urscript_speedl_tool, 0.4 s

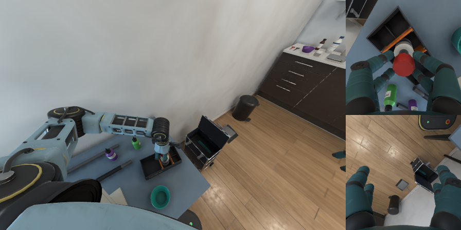R 509 305 90, 0 100 0, -95 0 31, 112, tips 19 -66 131, 19 66 131, -19 66 131, -19 -66 131. L -47 583 255, 0 100 1, -23 1 -97, 31, tips 19 23 131, 19 -24 131, -19 -24 131, -19 23 131. Base. Head 18 48. Camera 1500, 0 74 67, 100 0 0

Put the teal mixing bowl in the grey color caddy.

speedl(in_tool([0.000, 0.000, 0.000, 0.00, 0.00, 0.00]), a=5) # right
rq_move(0) # right
set_thumb([0.000, 0.000, 0.000]) # right
set_index([0.000, 0.000, 0.000]) # right
set_middle([0.000, 0.000, 0.000]) # right
set_ring([0.000, 0.000, 0.000]) # right
speedl(in_tool([-0.001, 0.001, -0.180, 0.00, 0.00, 0.00]), a=5) # left
rq_move(185) # left
set_thumb([0.000, 0.000, 0.000]) # left
set_index([0.000, 0.000, 0.000]) # left
set_middle([0.000, 0.000, 0.000]) # left
set_ring([0.000, 0.000, 0.000]) # left
set_base([0.000, 0.000, 0.000])
set_head([0.00, 0.00])
